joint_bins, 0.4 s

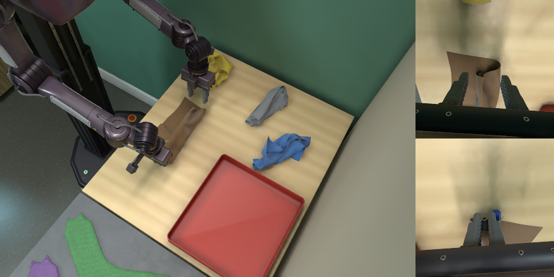R joints -6 -2 -2 84 -25 -76 -66, 401 -139 847, 0 13 -99, -100 -5 -1, 9. L joints -15 -3 -5 97 -13 -76 -74, 381 134 875, 8 -13 -99, 100 0 8, 50. Torso joints 945. Base. Camera 799 -510 1957, -24 42 -88, 85 53 2

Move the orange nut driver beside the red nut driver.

136 121 139 125 121 122 124 0 128 128 128 128 128 128 128 115 128 128 128 128
